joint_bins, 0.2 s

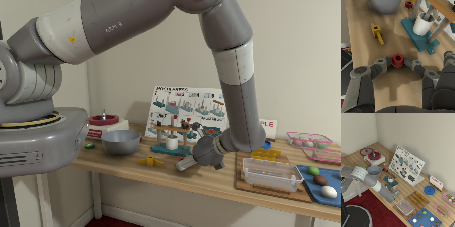R joints 27 60 28 102 5 66 -75, 485 157 23, -37 71 -60, 85 52 8, 30, tips 0 -29 175, 30 116 164, 0 25 177, -30 116 164. Torso joints 780. Base. Camera 252 -490 355, 25 94 -21, 97 -26 1

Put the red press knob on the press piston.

128 127 128 129 128 127 129 25 128 128 128 128 124 131 128 127 128 128 125 130 128 128 128 128
